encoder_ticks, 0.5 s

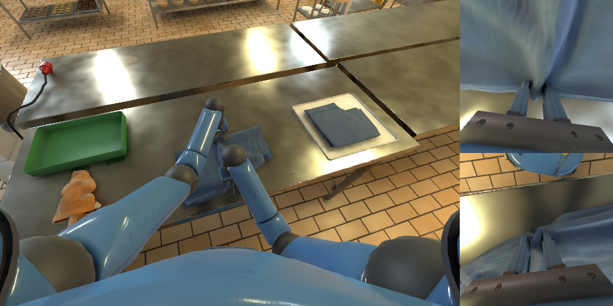R joints -31 8 107 -1 -111 11, 427 -7 17, 7 2 -100, -35 94 0, 26. L joints -16 39 59 -1 -96 33, 642 60 19, 4 1 -100, -30 95 -1, 27. Torso joints 731. Base. Head 0 57. Camera 99 0 744, 54 0 -84, 0 -100 0
1690,2136,3264,2037,789,2168,26,1869,2491,2716,2037,961,2427,27,731,0,0,2048,2049,2699

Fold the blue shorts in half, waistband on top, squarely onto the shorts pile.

1691,2137,3260,2038,791,2168,19,1869,2491,2710,2037,967,2427,17,731,0,0,2048,2048,2699
